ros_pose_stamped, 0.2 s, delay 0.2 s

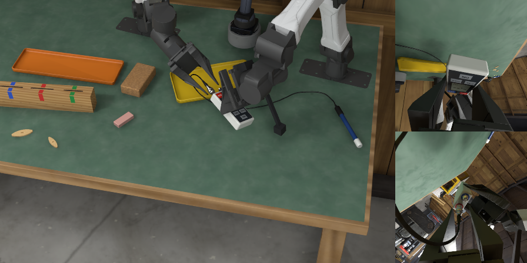R 380 44 140, 48 84 -25, -66 53 52, 34. L 413 116 116, -13 -72 -69, 87 -42 28, 55. Camera 1505 527 1250, -63 -29 -72, -39 92 -4
right_pose: {position: {x: 0.3803, y: 0.0441, z: 0.1396}, orientation: {x: -0.189, y: 0.768, z: 0.445, w: 0.420}}
right_gripper: {position: 0.0337}
left_pose: {position: {x: 0.4132, y: 0.1163, z: 0.1162}, orientation: {x: 0.804, y: 0.443, z: -0.248, w: 0.308}}
left_gripper: {position: 0.0545}

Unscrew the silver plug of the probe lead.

right_pose: {position: {x: 0.3860, y: 0.0500, z: 0.1440}, orientation: {x: 0.110, y: 0.779, z: 0.574, w: 0.228}}
right_gripper: {position: 0.0333}
left_pose: {position: {x: 0.4134, y: 0.1163, z: 0.1162}, orientation: {x: 0.804, y: 0.443, z: -0.248, w: 0.308}}
left_gripper: {position: 0.0444}
